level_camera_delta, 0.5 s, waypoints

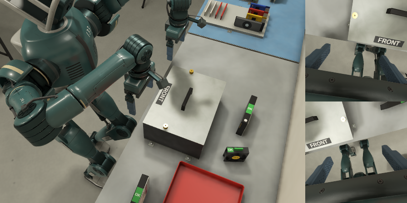R -41 700 520, 0 100 0, -44 0 -90, 110. L 87 749 800, 0 100 0, -44 0 -90, 110. Base. Camera 1017, -1 81 58, 100 1 0

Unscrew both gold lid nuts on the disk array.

R499500500 L499500500 B608555526
